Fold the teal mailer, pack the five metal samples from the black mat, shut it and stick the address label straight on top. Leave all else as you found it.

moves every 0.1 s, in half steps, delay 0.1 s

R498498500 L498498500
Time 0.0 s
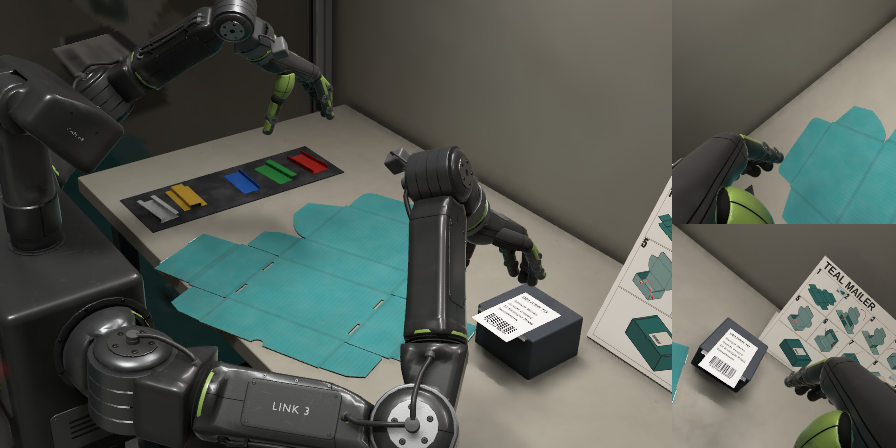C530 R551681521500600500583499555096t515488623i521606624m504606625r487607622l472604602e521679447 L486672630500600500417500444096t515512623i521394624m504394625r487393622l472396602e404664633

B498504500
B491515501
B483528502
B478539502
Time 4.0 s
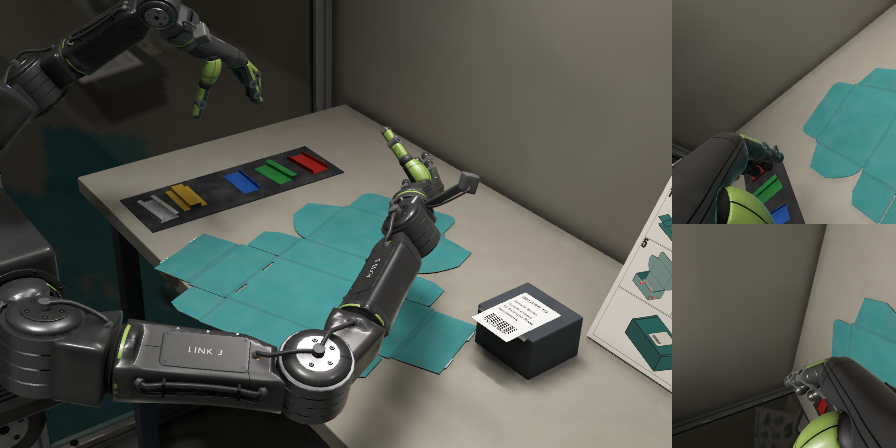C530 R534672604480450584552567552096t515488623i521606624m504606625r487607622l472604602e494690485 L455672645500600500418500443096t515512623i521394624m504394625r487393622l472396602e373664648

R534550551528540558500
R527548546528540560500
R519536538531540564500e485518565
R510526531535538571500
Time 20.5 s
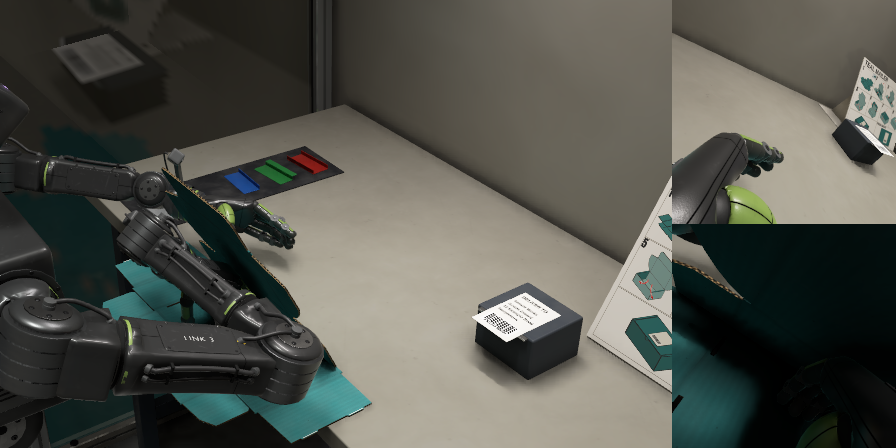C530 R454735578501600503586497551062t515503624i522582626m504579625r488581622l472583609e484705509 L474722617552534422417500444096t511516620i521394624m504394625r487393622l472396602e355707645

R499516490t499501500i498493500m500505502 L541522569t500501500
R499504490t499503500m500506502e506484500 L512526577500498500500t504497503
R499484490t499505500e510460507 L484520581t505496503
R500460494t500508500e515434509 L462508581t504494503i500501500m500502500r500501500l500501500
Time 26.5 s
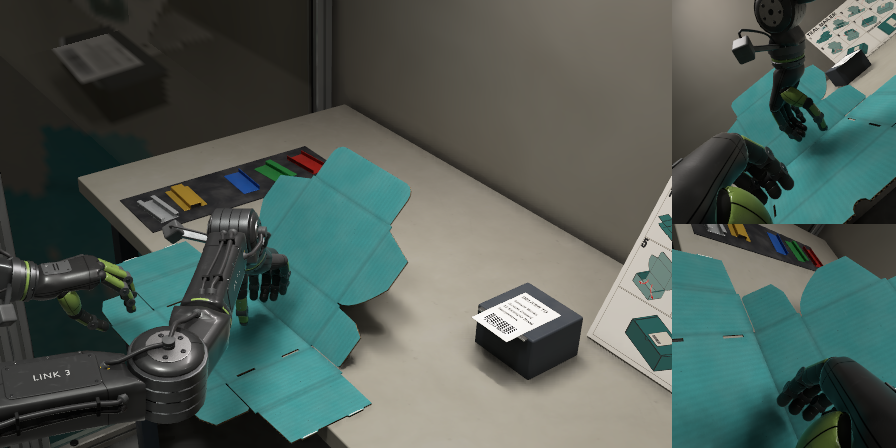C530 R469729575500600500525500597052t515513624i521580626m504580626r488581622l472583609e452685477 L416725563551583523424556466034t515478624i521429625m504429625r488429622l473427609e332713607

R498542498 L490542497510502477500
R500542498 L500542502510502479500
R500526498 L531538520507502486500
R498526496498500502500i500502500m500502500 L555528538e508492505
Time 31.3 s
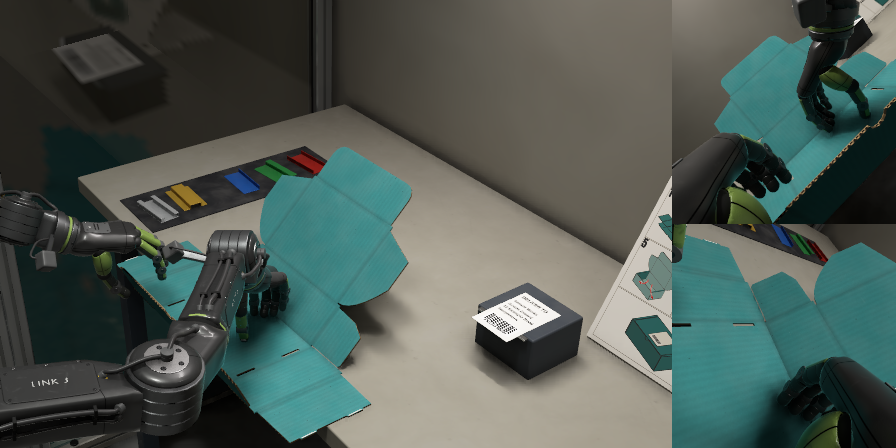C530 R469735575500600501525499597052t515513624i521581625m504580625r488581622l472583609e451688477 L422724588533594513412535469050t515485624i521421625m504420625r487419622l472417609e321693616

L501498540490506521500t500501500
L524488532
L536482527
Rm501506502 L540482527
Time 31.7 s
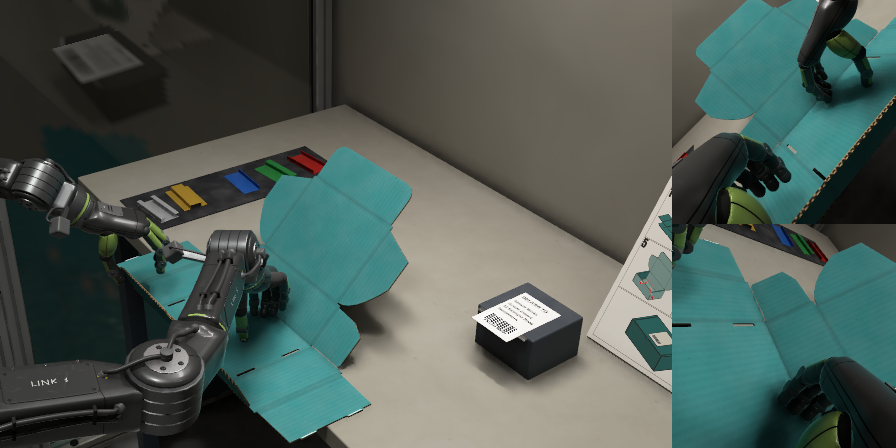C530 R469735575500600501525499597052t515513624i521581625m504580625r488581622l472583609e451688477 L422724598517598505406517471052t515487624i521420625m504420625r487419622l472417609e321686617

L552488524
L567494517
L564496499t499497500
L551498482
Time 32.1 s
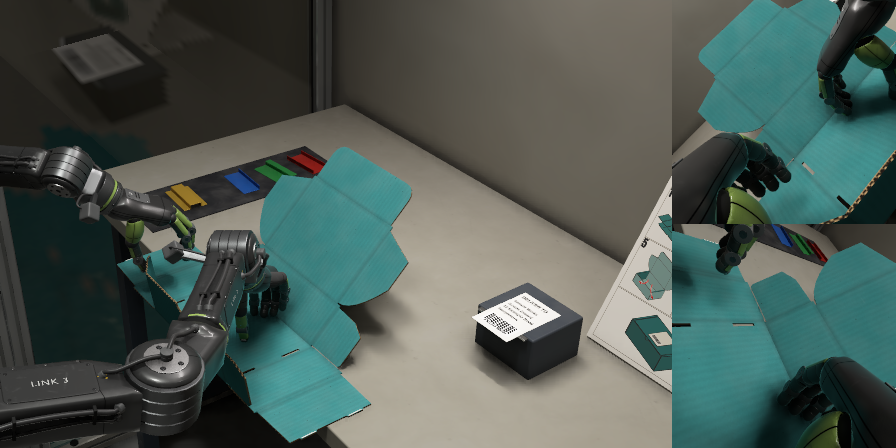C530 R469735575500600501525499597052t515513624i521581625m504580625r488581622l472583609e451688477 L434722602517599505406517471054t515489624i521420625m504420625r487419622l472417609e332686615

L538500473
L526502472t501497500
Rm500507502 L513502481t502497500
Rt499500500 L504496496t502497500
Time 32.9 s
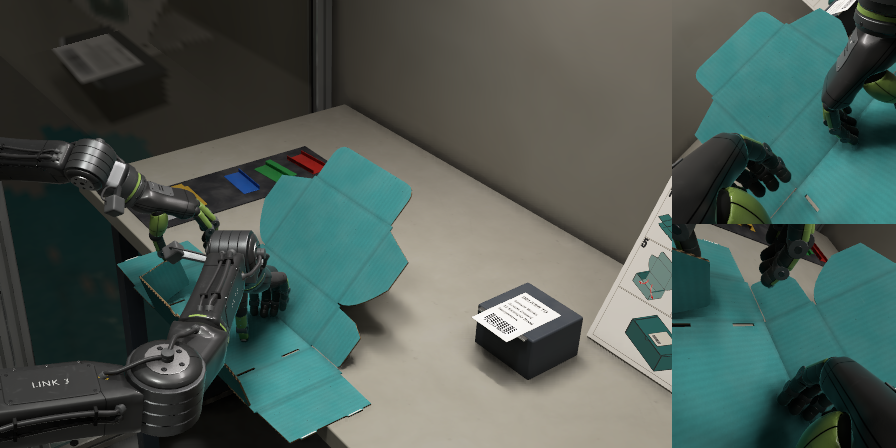C530 R469735575500600501525499597052t515513624i521581625m504580625r488581622l472583609e451688477 L440714602517598505406518471051t515485624i521420625m504420625r487419622l472417609e336681614

L516502583t500501500
L525518590
L527528592
L527532590t499501500
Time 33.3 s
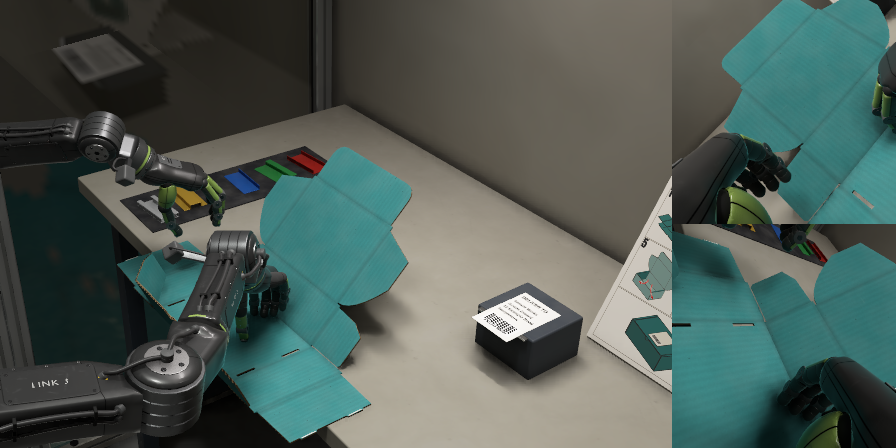C530 R469735575500600501525499597052t515513624i521581625m504580625r488581622l472583609e451688477 L444715621517599505406517471051t516486624i521420625m504420625r487419622l472417609e339683614

L524538578
Rm500508501 L518548559
L509564535
L507570511e509526493
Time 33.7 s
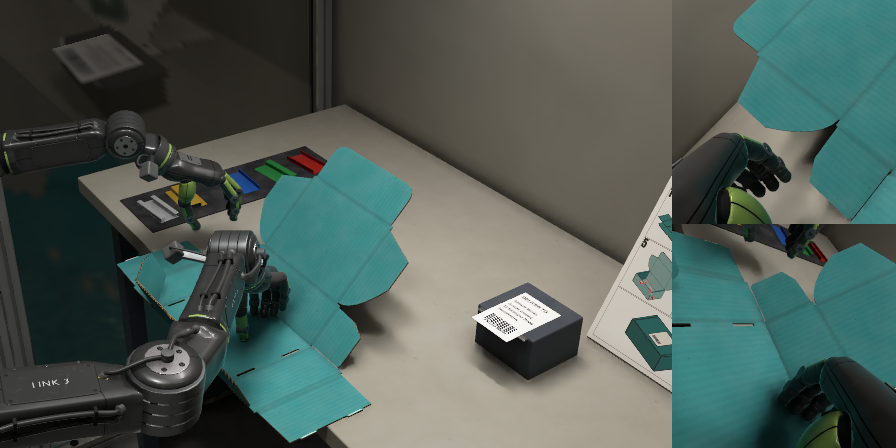C530 R469735575500600501525499597052t515513624i521581625m504580625r488581622l472583609e451688477 L448723635517599504406517471051t515486624i521420625m504420625r487419622l472417609e344686611

Rm500507502 L515546485
L525514466
L529498456
L523494458
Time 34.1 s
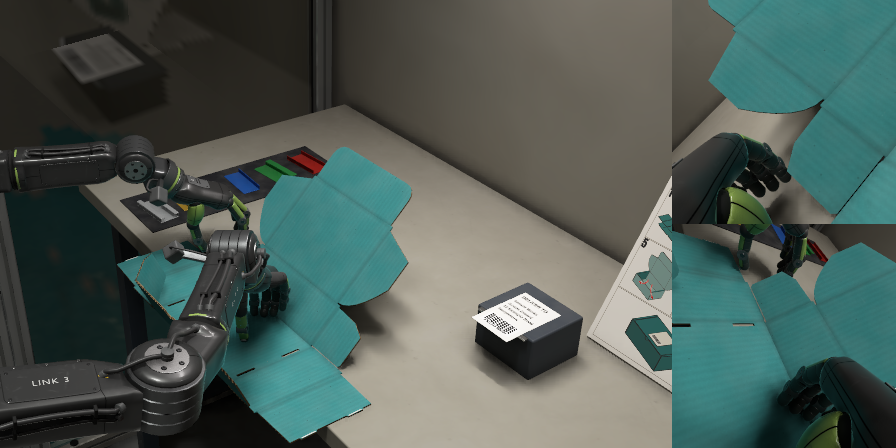C530 R469735575500600501525499597053t515513624i521580625m504581625r488581622l472583609e451688477 L451733634517598505406517471052t515486624i521420625m504420625r487419622l472417609e346690610

L491474459
L457454463
Rt499501501i500499501 L445454454
L456466443e455480519
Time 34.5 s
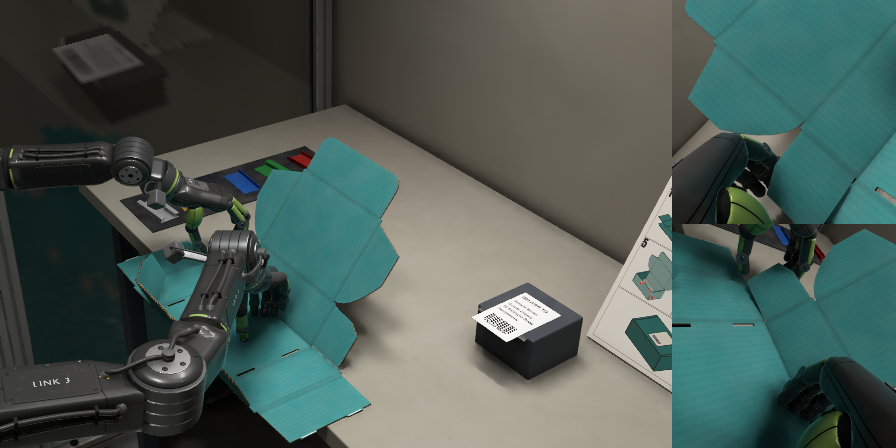C530 R469735575500600501525499597053t515513624i521580625m504581625r488581622l472583609e451688477 L449728625517598505406518471052t515486624i521419625m504420625r487419622l472417609e343688611

Rm500506502 L480478438e485486507
L500486440e508494499
Rm500505502l499502500 L512494449i501502500
Rt499501500m500505502 L511500463
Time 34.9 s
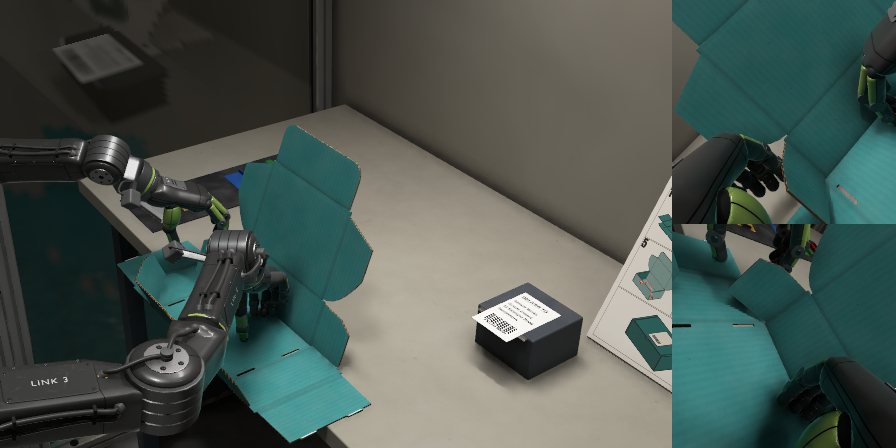C530 R469734575500600501525499597052t515513625i521580626m504582626r488581622l473581609e451688477 L444723613517598505406518471052t515486624i521419625m504420625r487419622l472417609e338685614

Ri500500499 L508500478
Rm500504501l499501500 L500494494
Rt500501499 L487462507
Rl500499500 L473426516500500498500t500499500i500501500m500501500r500501500l500501500
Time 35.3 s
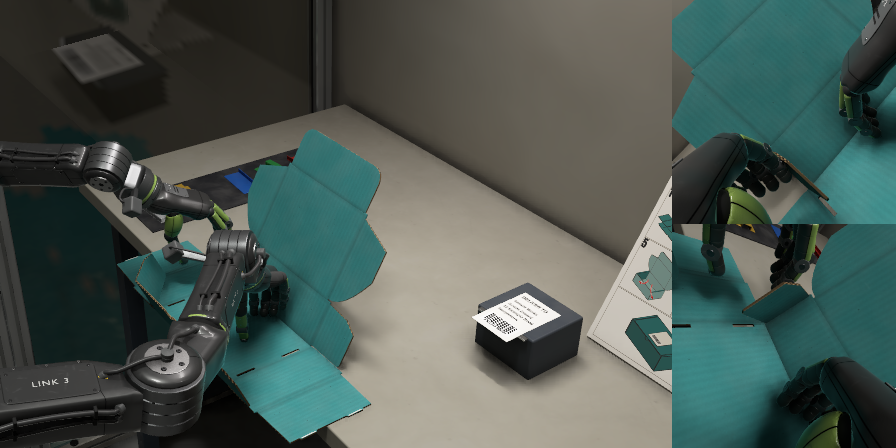C530 R469734575500600502525498597052t515513625i521580625m504581626r488581622l472583609e451688477 L445722607517598505406518471051t515486624i521421625m504420625r487419622l472417609e340685613

L457418517503496492500
Rm500504502 L441432512507490484500
L425454505510484475500
L416478498511482465500i500499500
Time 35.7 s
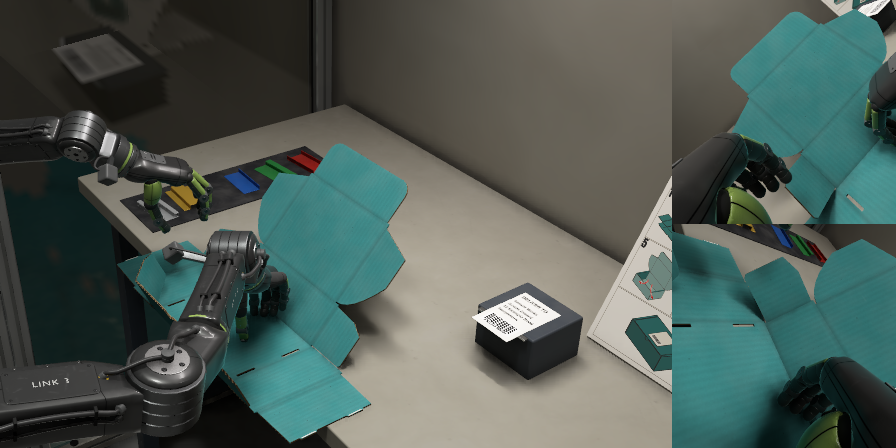C530 R469735575500600502525498597053t515513624i521580625m504581625r488581622l472583609e451688477 L436707611523597509408525468050t515486624i521421625m504421625r488420622l472418609e330680616

Rm500503502 L414510492511482459500e383532503
Rt500502501 L419536486509482459500e390538494
L429552481507486460500
L437562481507488462500
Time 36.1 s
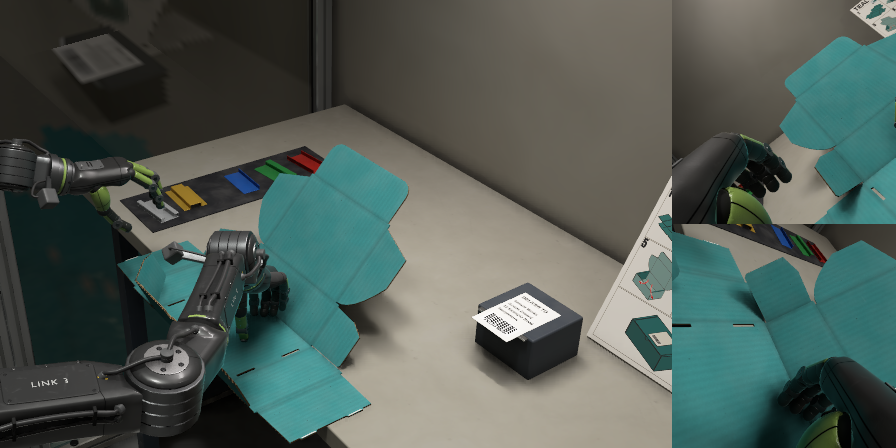C530 R469735575501600502525498597053t515513624i521580625m504581625r488581622l472583609e451688477 L416708609551583523428556459050t515486624i521421625m504421625r488420622l472418609e301689616

Rt500502500 L459546485504492474500
L484520493
R500526494m500502501 L500504498500500498500
hold
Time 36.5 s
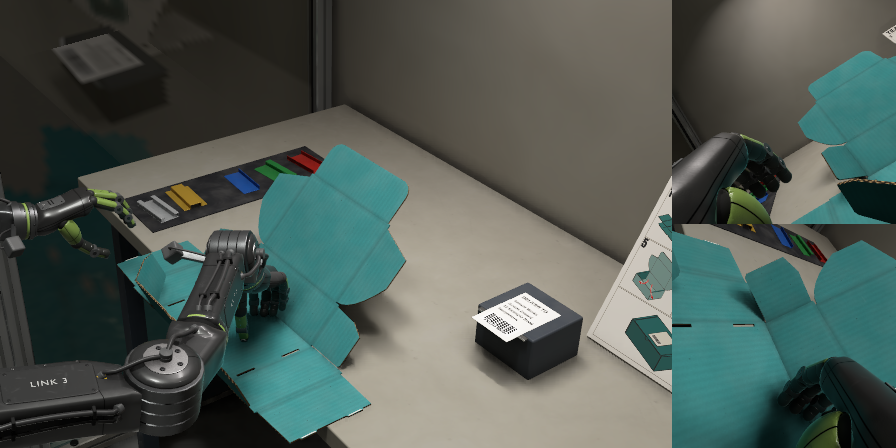C530 R469735575501600502525498597053t515513624i521580625m504582625r488581622l472583609e451688477 L409715607563573527440568457050t515486624i521421625m504421625r488420622l472418609e294693614

hold
Rm500501502
hold
L502508500502498498500
L498530500507496486500
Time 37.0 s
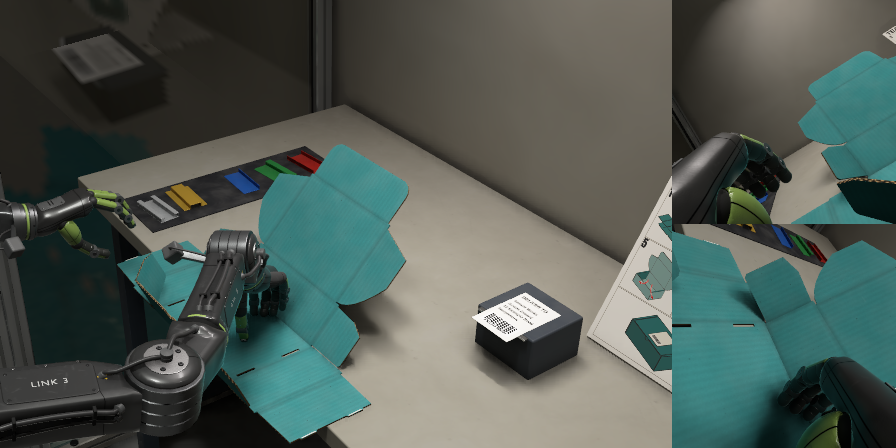C530 R469735576501600502525498597053t515513624i521580625m504581626r488581622l472583609e451688477 L409715607563573528440568458050t515486624i521421625m504421625r488420622l472418609e294694614

Rm500501501 L496552500514492475500
Rt500503500 L494562500514490471500
L496566502514488471500e513558483
L498566504514486471500
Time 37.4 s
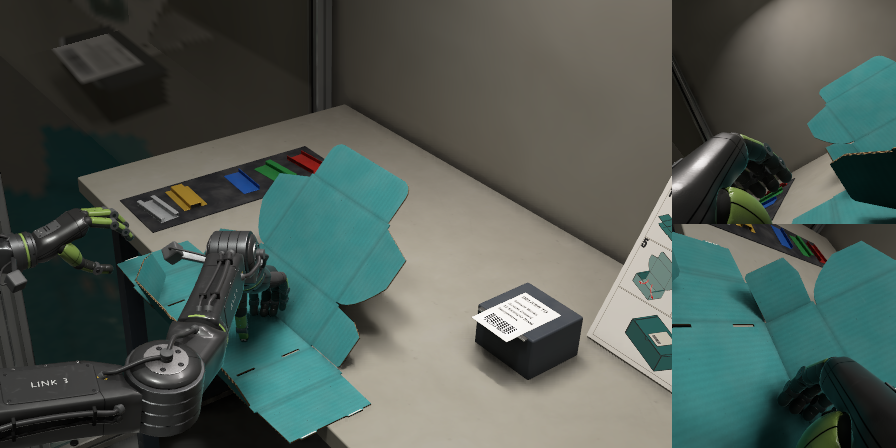C530 R469735575501600502525498597053t515513624i521580625m504581625r488581622l472583609e451688477 L408724608571560536454579460050t515486624i521421625m504421625r488420622l472418609e294702611

Rm501500501 L507556511512488475500
L540530531507494486500
Rt501503501 L559498544
L538466533
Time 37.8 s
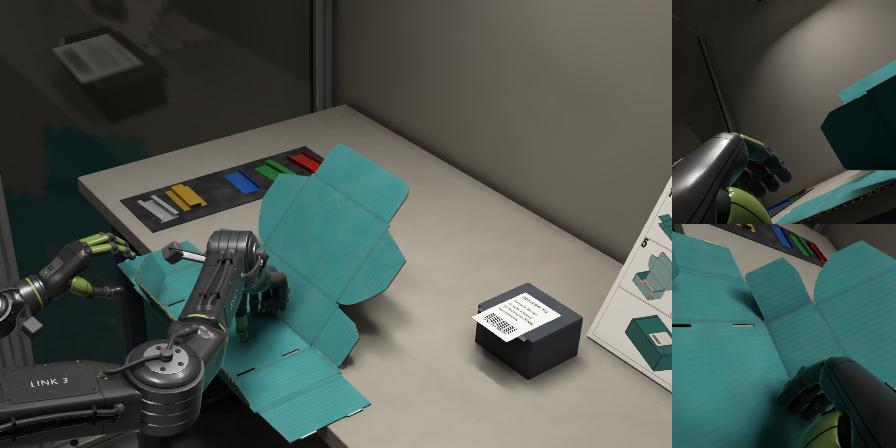C530 R469735575501600502525498597053t515513624i521580625m504581625r488581622l472583609e451688477 L411735612577543546471589464050t515486624i521421625m504421625r488420622l472418609e300714608

Rm500499501 L509450515500502502500t500503500i500497500m500497500r500497500l500497500
Rt500504500 L503452508498510502500t500504500
L507464509494516502500t500506500i500495500m500494500r500495500l501497500e485462515
L511468509492520501500t500505500r500496500l500498500
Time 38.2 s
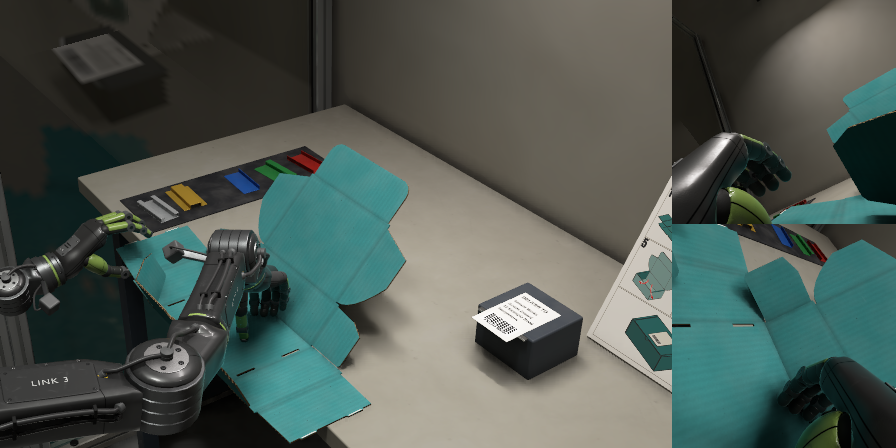C530 R469735575500600501525499597053t515513625i521580625m504581625r488581622l472583609e451688477 L417726617579545542469588465057t515490624i521418625m504418625r487417622l472415609e300708610

L512470507492520501500t500506500i500494500m500494500r500494500l500497500
Rm500499501 L511472509492520501500t500504500
L512474507494518504500t500504500i500495500m500495500r500495500l500497499
L512476503496516504500l500496499
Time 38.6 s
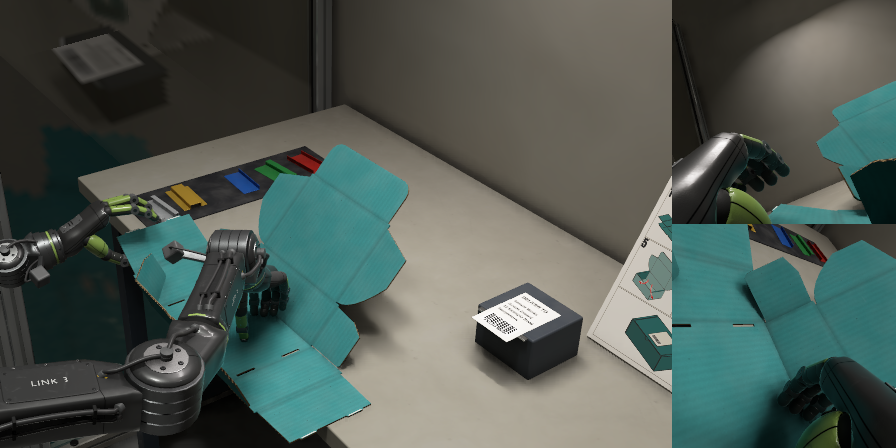C530 R469735576500600501525499597053t515513625i521580625m504581625r488581622l472583609e451688477 L419720618584548527463586465073t515499624i521412626m504412625r487411622l472411609e297702612

L512480499496514504500t500502500i500496500m500496500r500496500l500494498
Rm500498501 L514482499496514504500
L514482499496512506500t500502501i499496500m500496500r500496500l500496498
L512482499496512506500
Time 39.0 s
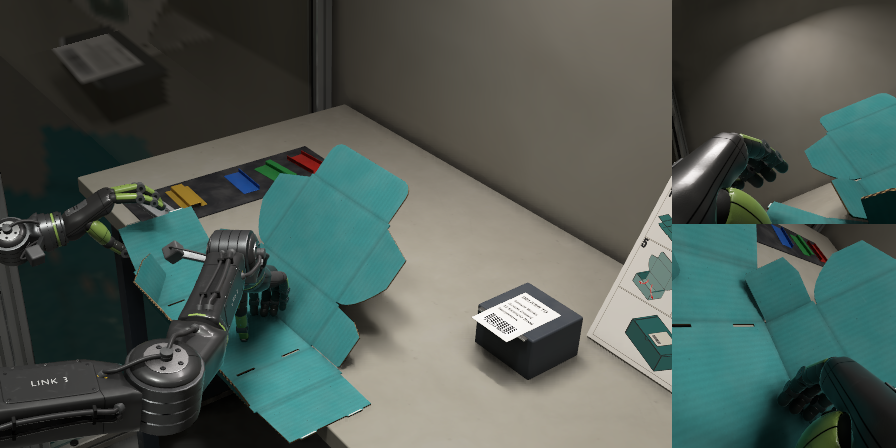C530 R469735576500600501525499597053t515513625i521580625m504581626r488581622l472583609e451688477 L421716618585551516456583466082t515504624i521407626m504407625r487407622l472405607e297699613

Rt501505499 L512482497496514504500t501501501i500496500m500495500r500496500l500496498
L512482497496514504500
L514482497496512506500t501501500i500495500m501495500r500495500l499494497
L520478495490508505500t501501500
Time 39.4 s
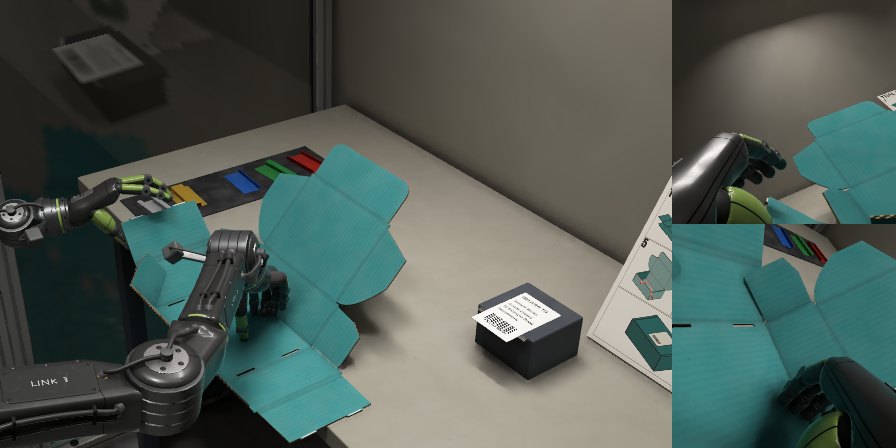C530 R469735576501600502525498597053t515512624i521580625m504581625r488581622l472583609e451688477 L424713617584554506450581468091t515508624i521402626m504402626r487402622l473404607e298696614

Rm500498500 L525476494482506505500t501503499i500496499m500495500r500495500l499494497
L525474494479506507500t501503499l499494497
Rt501506500 L525476494481506507500t500504499i500496499m500495500r500495499l499494497
L527476492481506507500t500503499l499495497
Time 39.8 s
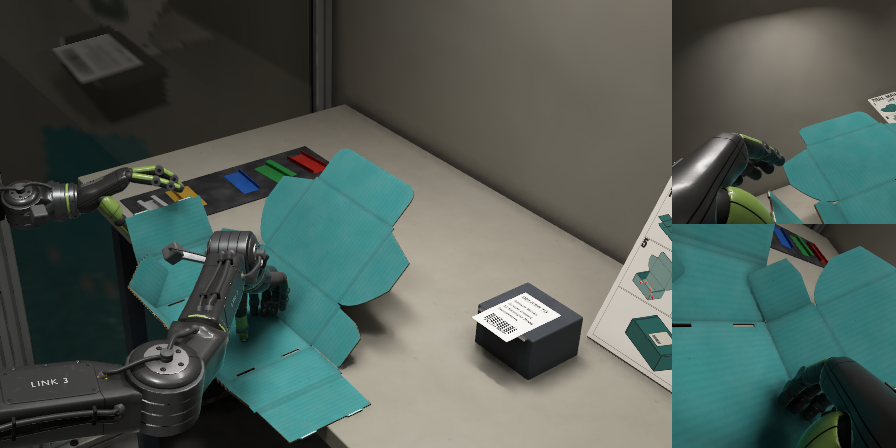C530 R469735576500600502525498597053t515513624i521580625m504581625r488581622l472583609e451688477 L428707616582557494445574461096t516512623i521397625m504397626r487396622l472400605e302692616

Rm500497501 L527480494479508509500t500502499l500496498
Rt501506501 L530490498475508514500t501499500r500499500
L534500502472508520500t502497501
L534502502472510522500
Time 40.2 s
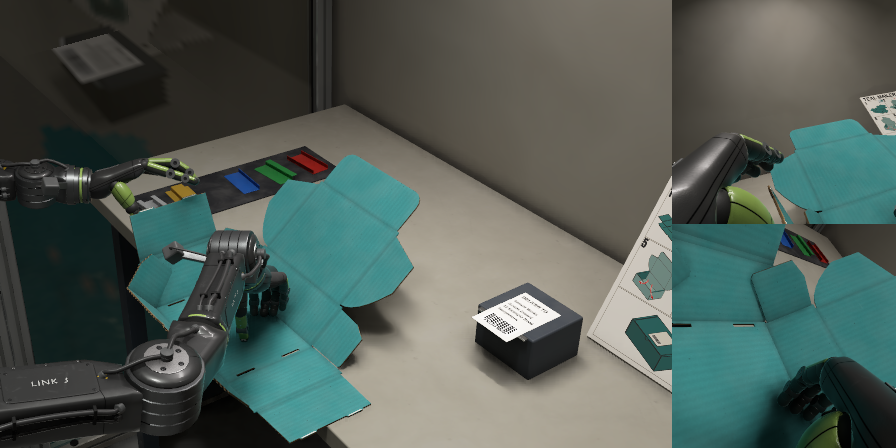C530 R469735576500600502525498597053t515513624i521580625m504581625r488581622l472583609e451688477 L433705615577561481438564454096t514517621i521395624m504394626r487393621l472397603e307685617

Rt501506500 L534502502470510522500t503495502
L534502504470508522500
Rm501497501 L525502508474502520500t503495502
L501508516481488515500
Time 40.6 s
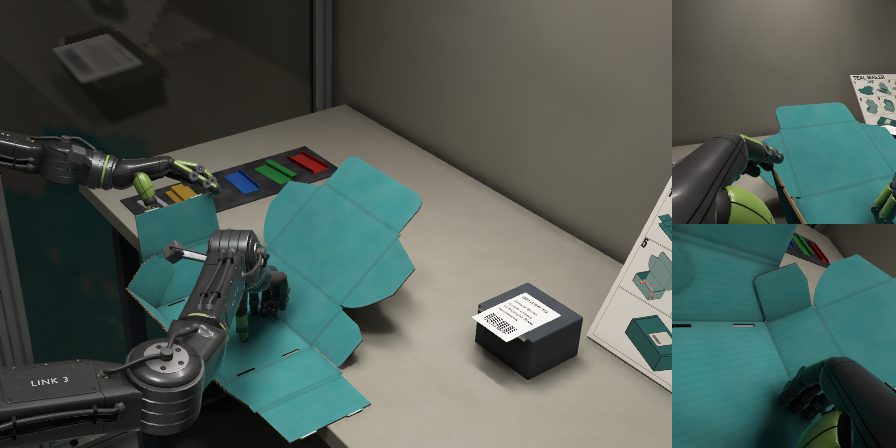C530 R469735576500600501525499597053t515513625i521580625m504581625r488581622l472583609e451688477 L440706615564566461426541447096t515514622i521395624m504394626r487393621l472396602e319667617

L478516522487474511500t502496502
Rm500496500 L468518524489468509500t502497501
Rt500507499 L473516518491472507500
L487510509496484506500e494490498
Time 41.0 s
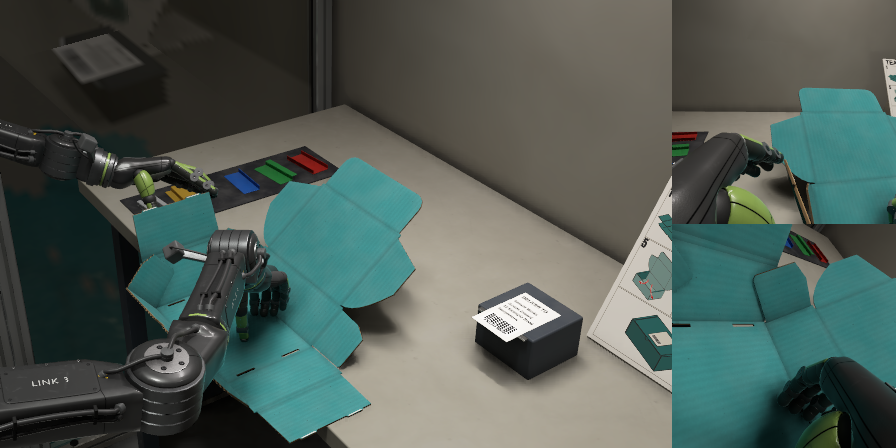C530 R469735576500600501525499597053t515513625i521580625m504581625r488581622l472583609e451688477 L437709620564567462432527432096t516510624i521395624m504394626r487393621l472396602e318661616

Lt501502500
hold
Rm500496501 Lt501503500
R497516490498504500500t500505500i500503500m500499501r500502500l500503500
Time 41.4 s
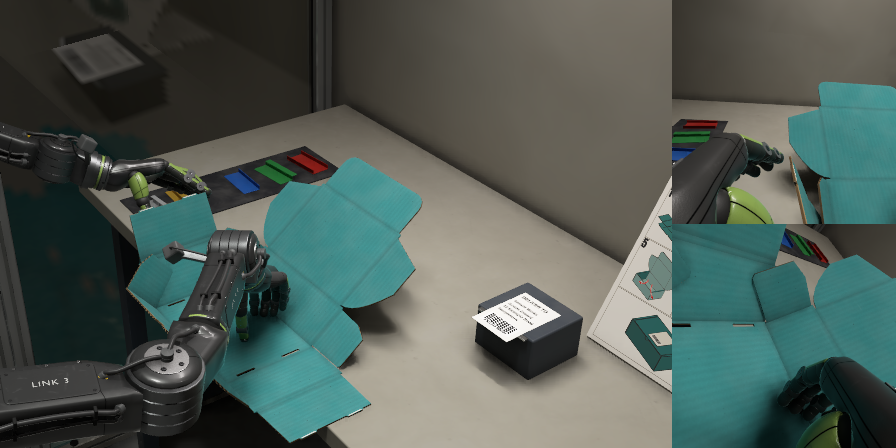C530 R469735576500600501525498597053t515512624i521580625m504581625r488581622l472583609e451688477 L435711621565567466436524427096t515510624i521395624m504394626r487393621l472396602e317660616

R489488481500512500500m500500501 L500498498t501502499
R482458473502522500500t501503500r500502500
R476432470506528498500t500497500m500501500 Lt501501500
R470428468508530497500t500495500e512460467
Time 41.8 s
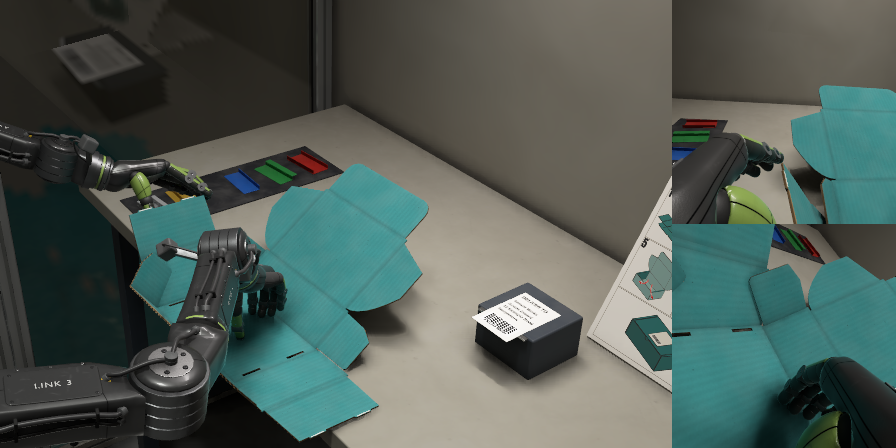C530 R467729572501600503536497593050t515517624i521583625m504581626r488583622l472586609e454684470 L435711621565568465436524427096t516513623i521395624m504394626r487393621l472396602e317660616

R466436465508530495500t500495500m500502499 L498496498t499500500
R465446463511530493500t500496500
R461456463513530491500
R457460461515528489500t500502500i500499500r500495500l500495500
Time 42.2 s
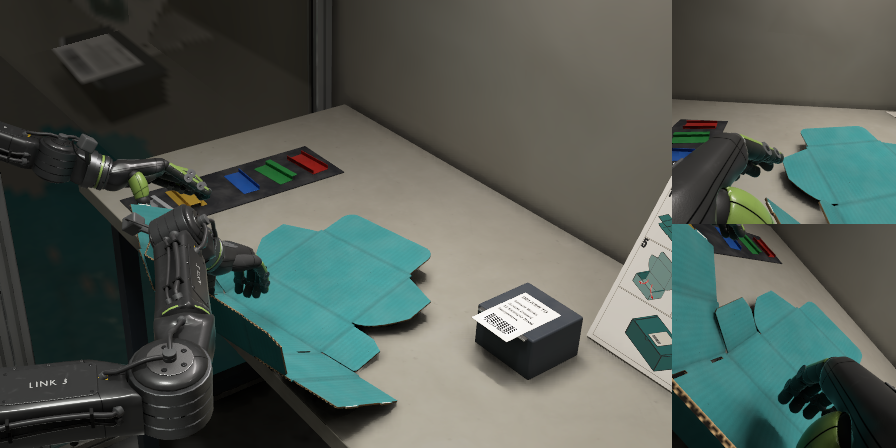C530 R459716565508599510556487582056t515511624i521583625m504583625r488583622l472586609e455678463 L435711621565568466436524427096t515512623i521395624m504394626r487393621l472396602e317660616

R453468458515524487500t501511499i500494500m500497500
R453478460515522485500t502523497i500488499m500494499
R453494462515520483500t502531493i500483498m500490499l500499500
R452506464517516481500t499493501i500501500m500498500
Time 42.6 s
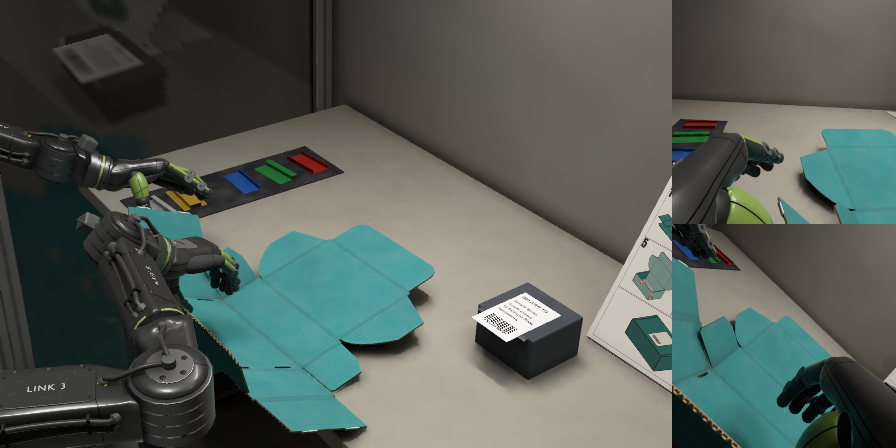C530 R451710558519596519567473570040t516523623i521577625m504580625r488579622l473581609e456678461 L435711621565568465436524427096t515512623i521395624m504394626r487393621l472396602e317660616

R450514464520512479500t498481503i500507501m500501501e497520508
R450518464520510477500t498477504e495522518
R452518464520512475500e494528528
R464524473516510479500t500497500e492532529
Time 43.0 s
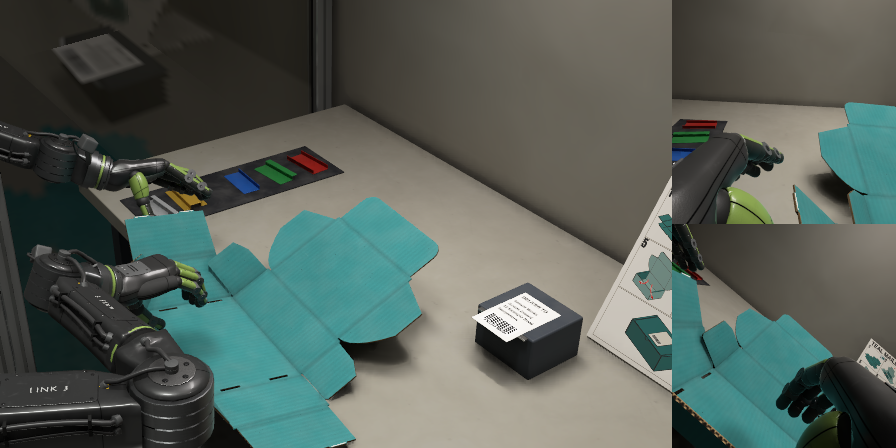C530 R440713550539587532567450555047t514515625i521577625m504577625r488578622l473580609e455684464 L435711621565568466436524427096t515513623i521395624m504394626r487393621l472396602e317660616

R496542498509506489500t501501500e493532516
R523558516t501511500i500492500m500492500r500491500l500492500e496532500
R529552518t501513500i500489500m500488500r500488500l500488500e498524494
R523536512t500506500i500496500m500496500r500494500l500494500e498516494
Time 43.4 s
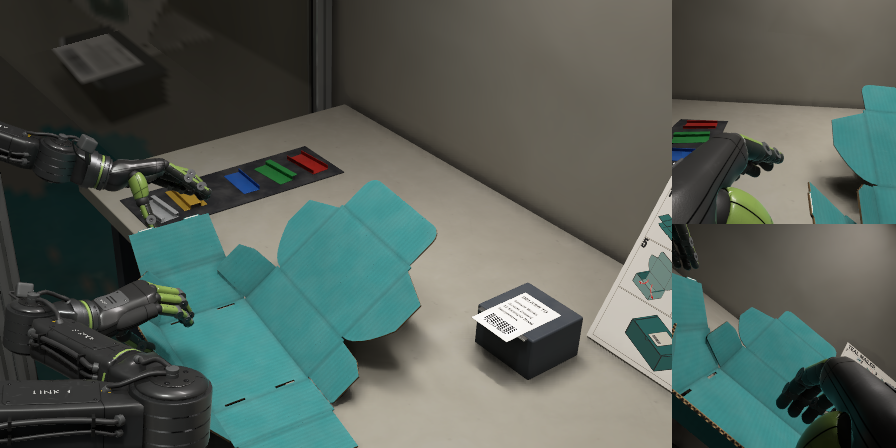C530 R440722551546582535565442549039t515519625i521573625m504573625r488573622l473575609e454690466 L435711621565568466436524427096t515512623i521395624m504394626r487393621l472396602e317660616

R516524507t501511497i500495499m500497499r500496500l500495500e498512496
R512520507t502522494i500490498m500495498e500506498
R510518507t503531489i500484496m500491497 Lt501500500
R510516507t502523491i500487496m500492498
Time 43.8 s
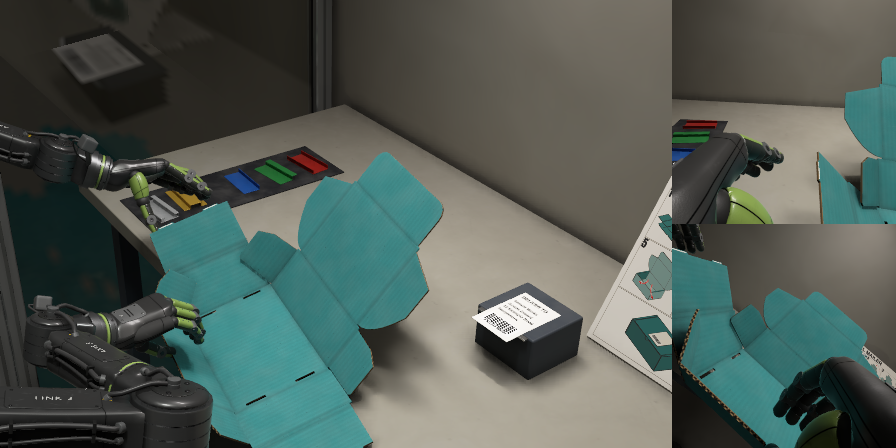C530 R444728553546582535565442549019t516532622i521565624m504567624r488567622l473569609e454692465 L435711621565568466436524427096t515512623i521395624m504394626r487393621l472396602e317660616

R510516505t498484505i500507502m500502502r500497500l500497500
R512518505t497476508i500509503r500499500l500500499
R512518505t497474507i500509503l500501500
R510516503t499483503i500502501r500501500
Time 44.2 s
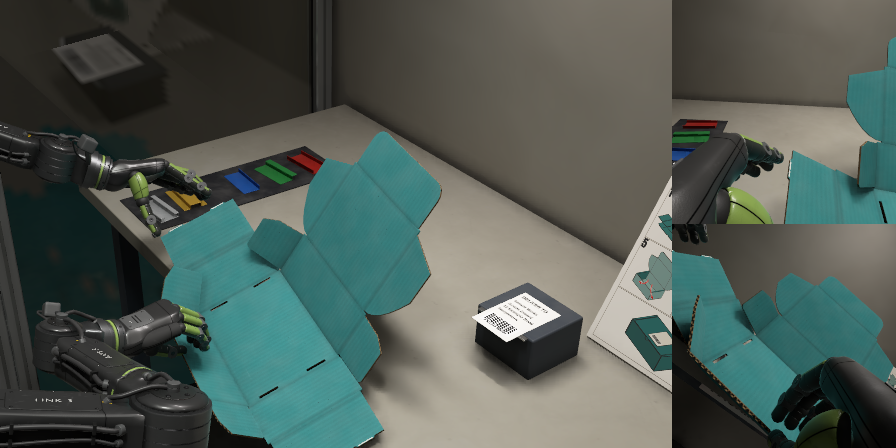C530 R446732555546582535565442549021t515529624i521566625m504565625r488565622l473567609e453694465 L435711621565568466436524427096t516512623i521395624m504394626r487393621l472396602e317660616

R504508500
Rt500497500
Rt500504500
Rt500513499i500494500m500495500r500494500l500495500
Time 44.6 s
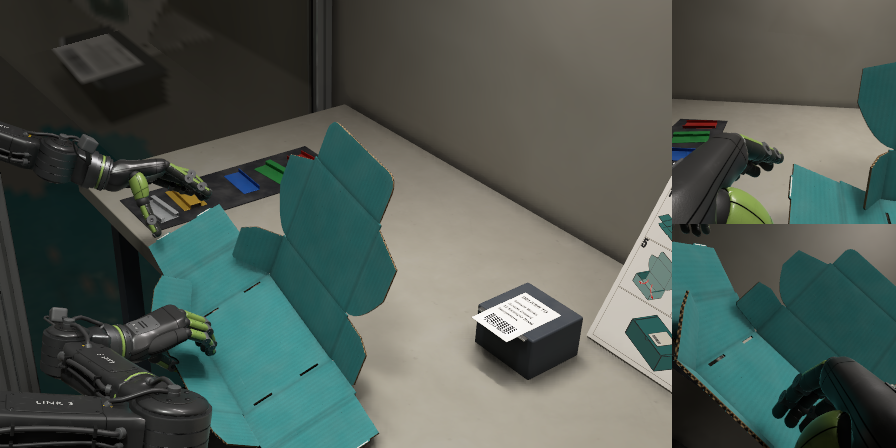C530 R447734555546582535565442549033t514518626i521566626m504566625r488566622l473569609e453695465 L435711621565568466436524427096t516512623i521395624m504394626r487393621l472396602e317660616

Ri500498500
Rt501511499m500495500r500494500l500494500
Rt501508499m500495500r500494500l500494500
Rt500506500m500495500r500494500l500494500
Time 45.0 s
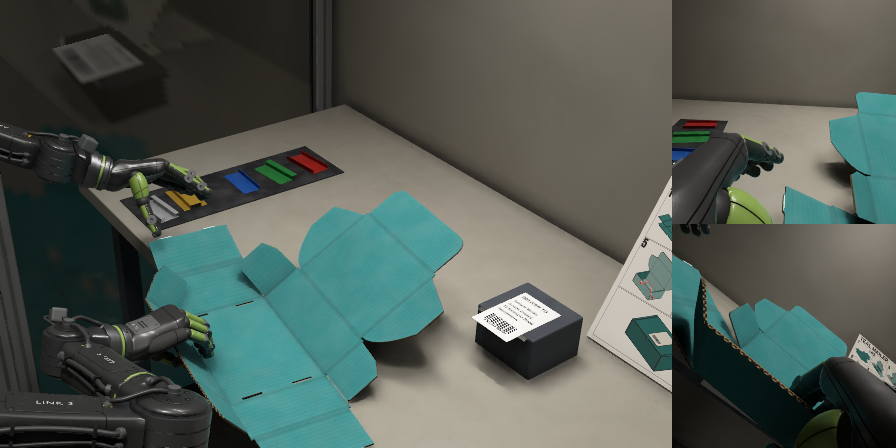C530 R447734555546582535565442549017t515530625i521564626m504561625r488560622l473563609e453695465 L435711621565568466436524427096t516512623i521395624m504394626r487393621l472396602e317660616

Rt500505500m500495500r500494500l500494500
Rt500505500m500495500r500495499l500494500
Rt500506500m500495500
R500498498t500506500r500498500
